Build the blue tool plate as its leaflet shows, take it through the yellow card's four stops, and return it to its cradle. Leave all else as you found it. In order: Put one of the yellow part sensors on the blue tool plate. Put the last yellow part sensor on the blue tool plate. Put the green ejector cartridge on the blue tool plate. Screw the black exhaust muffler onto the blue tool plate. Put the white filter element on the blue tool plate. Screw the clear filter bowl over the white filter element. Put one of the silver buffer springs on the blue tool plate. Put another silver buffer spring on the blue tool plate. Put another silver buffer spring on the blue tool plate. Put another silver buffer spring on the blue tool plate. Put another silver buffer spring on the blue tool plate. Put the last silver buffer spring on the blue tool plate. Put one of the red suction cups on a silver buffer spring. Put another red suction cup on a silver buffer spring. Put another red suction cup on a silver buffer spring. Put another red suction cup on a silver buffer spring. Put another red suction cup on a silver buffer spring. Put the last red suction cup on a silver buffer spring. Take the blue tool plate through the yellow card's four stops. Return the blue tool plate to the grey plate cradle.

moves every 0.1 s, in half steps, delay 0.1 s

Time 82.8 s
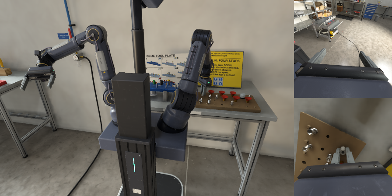C527 R602646550500600500472500596018e574537497 L370576443510541409401500489110e437525494

R500500497500500500493
R500500497500500500504
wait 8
R499500498
hold
hold
R500486500
R500470500
R502452499
R496442498500498500500
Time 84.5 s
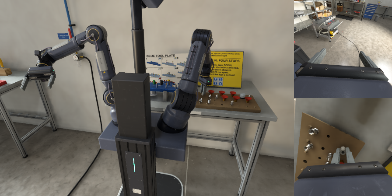C527 R602643551500600500472500596018e574536495 L370576443510541409401500489110e437525494

R480438504500484500500
R458442508500470500500
R433448516500462500500
R417450518500462500500
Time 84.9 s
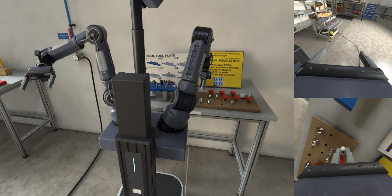C527 R597631552500600500462500592018e572533489 L370576443510541409401500489110e437525494

R410452522500462500500
R408452523500460500500
R410454522500462500500
R407456522500462500500
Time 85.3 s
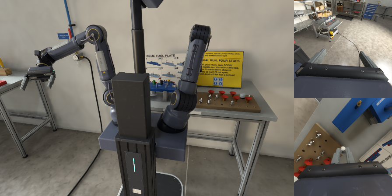C527 R580621556500600500438500578018e568530486 L370576443510541409401500489110e437525494

R404468524500462500500
R402486523498462501500
R398496524500460503500
R396498525501462502500
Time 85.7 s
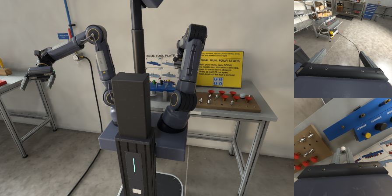C527 R560615561501600500419501558018e563530488 L370576443510541409401500489110e437525494

R399498525501462502500
R401498524500462500500
R401498524500462500500
R399498525500462500500
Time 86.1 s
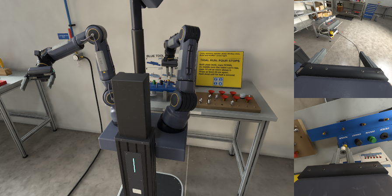C527 R538614567500600500406500533018e556532495 L370576443510541409401500489110e437525494

R399498525501460502500
R398498524501460502500
R398500524501462502500
R402500523500462500500
